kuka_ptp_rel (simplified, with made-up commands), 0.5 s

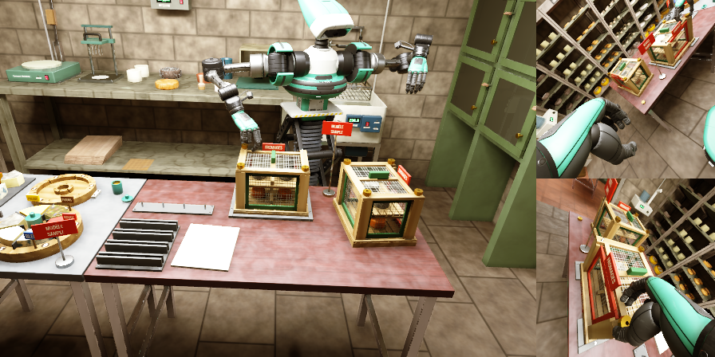R joints 111 105 -112 110 102 -55 -31, 391 -437 207, 0 0 -100, 85 52 0, 43, tips 14 14 125, 24 72 125, 6 73 126, -10 40 65, -22 39 59. L joints 118 104 -84 132 110 -79 -5, 322 305 384, 0 0 -100, -79 61 0, 32, tips 15 -24 124, 21 -70 125, 4 -70 125, -13 -71 122, -28 -73 109. Torso joints 322. Base. Camera 1677 -760 766, -84 26 -47, 28 96 3

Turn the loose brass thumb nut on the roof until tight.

R: PTP_REL {A1 -0.53, A2 -4.65, A3 -0.16, A4 -6.98, A5 3.80, A6 0.63, A7 -3.65}
R: GRIP(31.4)
R: SET_thumb({thumb_x 0.7, thumb_y 4.4, thumb_z -0.5})
L: PTP_REL {A1 0.20, A2 0.14, A3 0.29, A4 0.55, A5 0.08, A6 -0.18, A7 0.45}
SET_base({forward 0.0, left 0.3, turn_left 0.05})
